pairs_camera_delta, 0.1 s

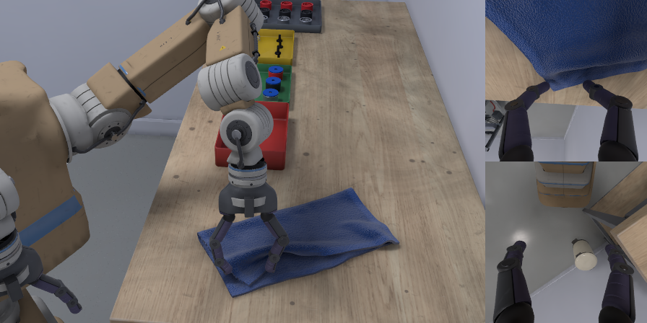R -300 235 766, 0 81 58, 78 -36 51, 126, tips 0 -74 146, 0 74 147. L 10 170 914, 1 94 33, 100 -3 5, 54, tips 0 36 146, 0 -35 147. Camera 1603, 0 -81 -58

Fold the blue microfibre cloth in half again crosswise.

R: position x=+0 y=+0 z=+0 rotation rx=+0.0 ry=+0.0 rz=-0.1 | L: position x=+0 y=+8 z=+7 rotation rx=+0.0 ry=+0.0 rz=+0.0 grip=-1 thumb thumb_x=+0 thumb_y=+0 thumb_z=+0 index index_x=+0 index_y=+0 index_z=+0
